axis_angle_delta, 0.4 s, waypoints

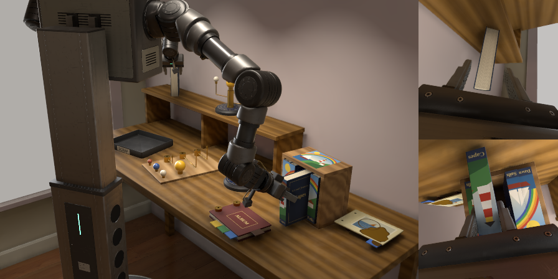R 75 -648 111, 64 -51 -58, 62 78 0, 33. L 731 71 340, 66 26 -71, -37 93 0, 62. Base. Camera -1219 -859 788, 88 33 -35, 35 -93 0

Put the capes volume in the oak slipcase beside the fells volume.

right position: 3.1 -3.2 0.4; rotation: 0.69 0.73 -0.03 1.9; gripper: 0.0
left position: 0.1 0.0 -0.1; rotation: 0.31 0.95 -0.01 0.1
base: 0.0 0.0 0.0
